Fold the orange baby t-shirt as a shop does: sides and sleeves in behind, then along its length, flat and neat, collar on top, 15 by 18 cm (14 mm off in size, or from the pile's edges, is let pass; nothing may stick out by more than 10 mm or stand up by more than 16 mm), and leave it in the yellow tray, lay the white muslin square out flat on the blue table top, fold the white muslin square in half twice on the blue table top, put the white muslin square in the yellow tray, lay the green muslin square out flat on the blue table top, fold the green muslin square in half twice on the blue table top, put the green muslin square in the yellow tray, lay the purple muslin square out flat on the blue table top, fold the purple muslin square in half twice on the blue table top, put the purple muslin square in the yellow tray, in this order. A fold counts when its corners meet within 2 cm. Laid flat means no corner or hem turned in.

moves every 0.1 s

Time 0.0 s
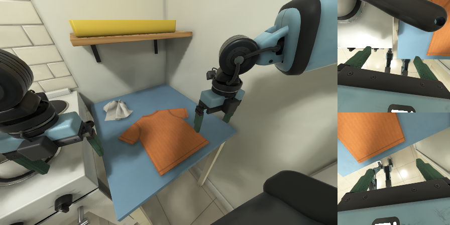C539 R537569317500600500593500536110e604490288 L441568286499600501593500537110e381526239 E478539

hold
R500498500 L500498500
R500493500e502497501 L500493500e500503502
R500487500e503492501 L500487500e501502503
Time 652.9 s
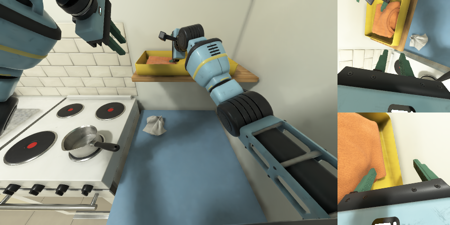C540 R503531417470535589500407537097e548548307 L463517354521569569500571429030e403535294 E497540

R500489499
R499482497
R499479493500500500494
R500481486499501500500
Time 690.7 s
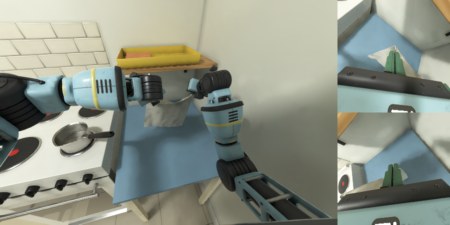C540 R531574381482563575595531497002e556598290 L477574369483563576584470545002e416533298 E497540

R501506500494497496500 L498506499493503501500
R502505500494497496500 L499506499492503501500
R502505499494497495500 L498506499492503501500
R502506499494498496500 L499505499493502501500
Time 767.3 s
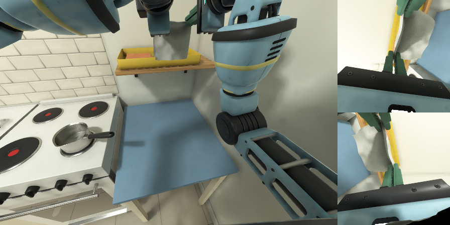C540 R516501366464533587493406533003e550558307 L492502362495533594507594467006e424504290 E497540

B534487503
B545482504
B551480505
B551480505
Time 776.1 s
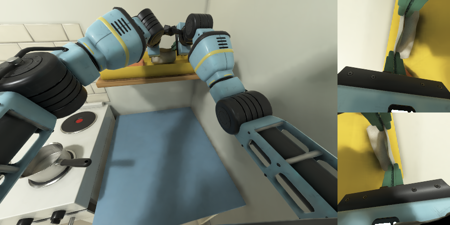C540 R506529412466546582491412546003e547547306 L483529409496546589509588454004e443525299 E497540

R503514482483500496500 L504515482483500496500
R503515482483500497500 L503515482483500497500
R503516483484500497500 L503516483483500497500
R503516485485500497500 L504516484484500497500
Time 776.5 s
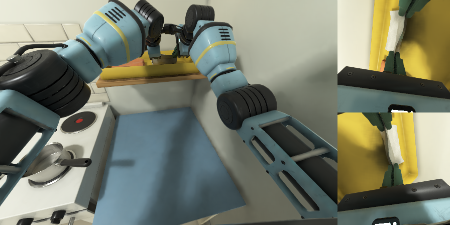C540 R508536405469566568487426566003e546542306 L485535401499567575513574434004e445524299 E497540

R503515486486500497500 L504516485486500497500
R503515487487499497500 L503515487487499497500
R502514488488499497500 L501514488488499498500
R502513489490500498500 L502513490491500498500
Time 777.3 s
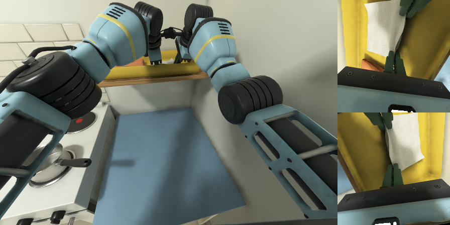C540 R509544398472582551483444581003e545537305 L486544394503582557517556419004e451524298 E497540

hold
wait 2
R500500501500500500510 L500500500501500500510
R500499501501500500507 L500499501501500500506
R499498501
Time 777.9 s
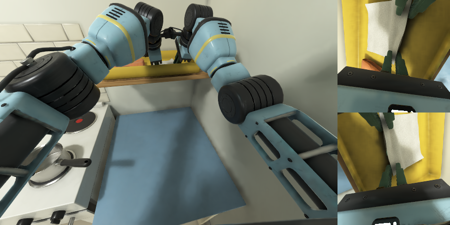C540 R509544398472581551483443581010e545537306 L486544394502582558517557419010e451525298 E497540

R500499501501500500505 L500498501501500500504
L500498501
R500500501500500501507 L499499501500500500503
L500499500
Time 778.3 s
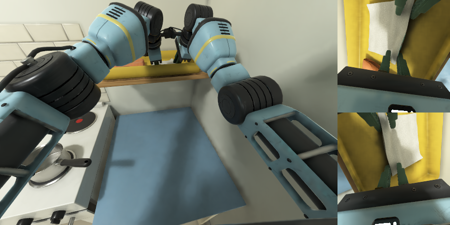C540 R509544398472581552483443580017e545537306 L486543395503581558517557420017e451524298 E497540

R500499500500500500500
R501499497 L501499498
R501499495499500500503 L501499496500500500503
R501500494 L501500494499500500500
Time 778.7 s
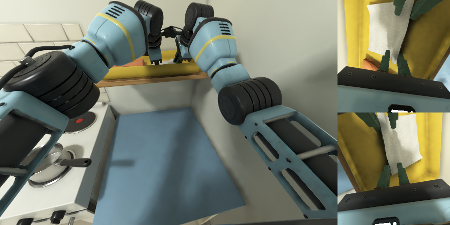C540 R509543397472581551484443581020e546538306 L486543394503581558517557420020e450524298 E497540

R501500494498500499500 L501500493498500500500
R502500494498500499500 L502499493497500500500
R502497493497500500500 L501497493497500500500
R502497493497500500500 L502497493497500499500
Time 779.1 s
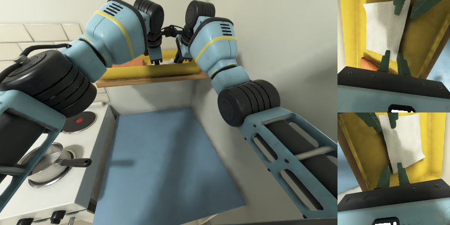C540 R510543395472583549483446582020e546539306 L487543391503583555517554418020e448524298 E497540

R501494493497500499504 L501495494497500499504
R501492494497500499500 L501492494497500499500
R501488494497500499500 L502488494498500499503
R501486494499500500500 L501486494499500500500
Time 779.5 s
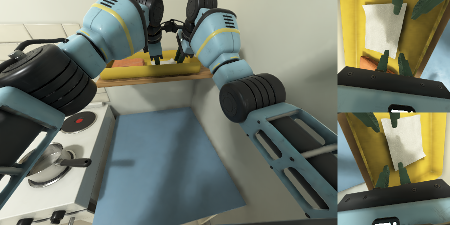C540 R511540392473585546483449584024e546534305 L487540388504585552517551416025e450521297 E497540

R501485495 L500485495
R501485496502500500500 L501485496502500501500
R501484496504500501503 L502484496504500501500
R501484495505500501500 L500484496505500501500e486491499
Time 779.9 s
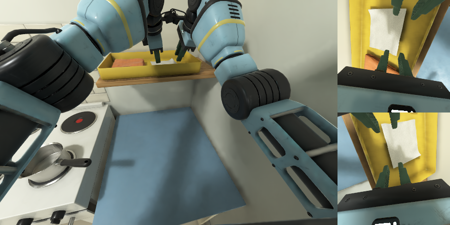C540 R511533390473583548483447583027e546533305 L488533386503584554517553417025e450518296 E497540

R501485495505500501500 L500484495505500501500e485490498
R501485495506500501500e499510501 L501485494506500501500e484494499
R501485495507500502500 L502486494507500501500
R501485495508500502500 L501485495509500501500
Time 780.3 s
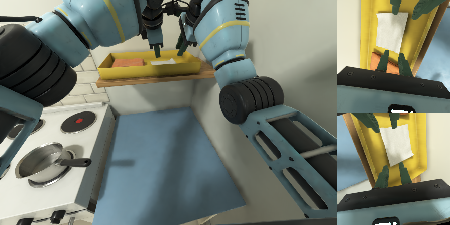C540 R511527388471579554484440579027e546538306 L488527384502580560516559421025e443515296 E497540

R502487495509500502500 L501487495509500502500
R501488495509500502500 L501487495509500502500
R501489495508500502500 L501488495508500502500
R500493497505500501500 L501493497505500501500
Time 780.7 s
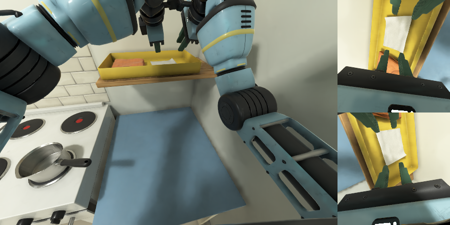C540 R512521385469569565486429569027e548544307 L489520381499570572514571431025e436514295 E497540

hold
hold
hold
hold
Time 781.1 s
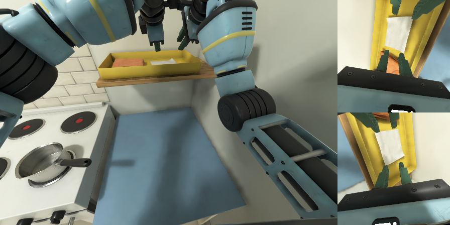C540 R512520385469568566486428568027e548545307 L489520381499569573514572432025e436514295 E497540

B494504502
B485512506
L498499497 B475520510
B467526514
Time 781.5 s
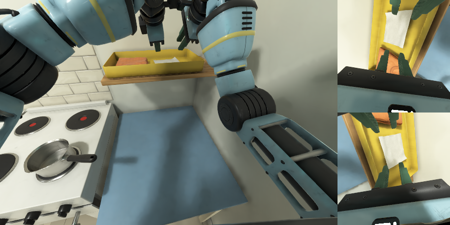C540 R512521385468569566486428568027e547545306 L489520381499569572514572432025e435514294 E497540

B462530516
B461531516
B463529515
B469524513
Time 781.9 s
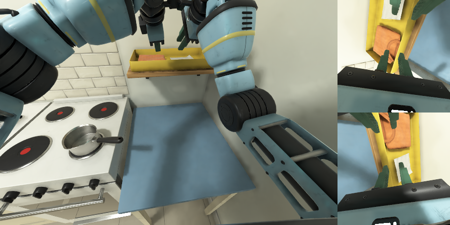C540 R512520385469568566486428568027e548545307 L489520381499569573514572432025e436514296 E497540

B477518510
B487510505
hold
hold
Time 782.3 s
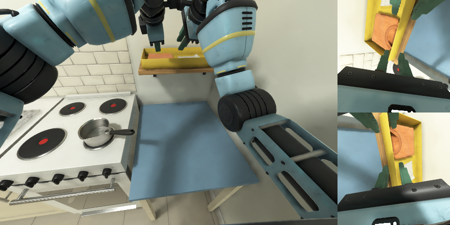C540 R512520385469568566486428568027e549545308 L489520381500568573514572432025e437514296 E497540

hold
hold
hold
hold
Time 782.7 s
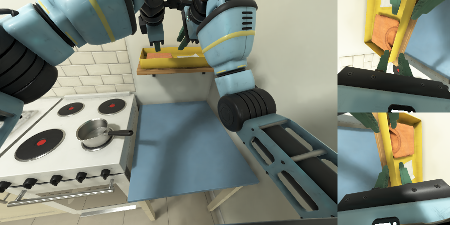C540 R512520385469568566486428568027e548545307 L489520381499569573514572432025e436514295 E497540

hold
hold
R501503498500502502500 L498503498
R502506494499504504500 L496506495501500500503
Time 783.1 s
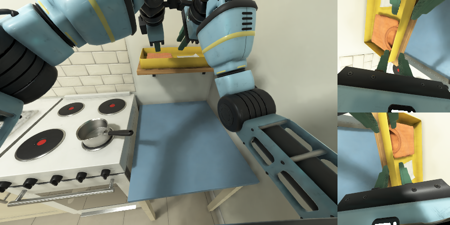C540 R512520385469568566488428568027e548546307 L489520381499569573514572432025e435514295 E497540

R503510493498505506500 L495509493501500501500
R504511493498506507500 L495510493
R505513492498507507500 L494512492501501501500
R505514491498507508500 L493513490
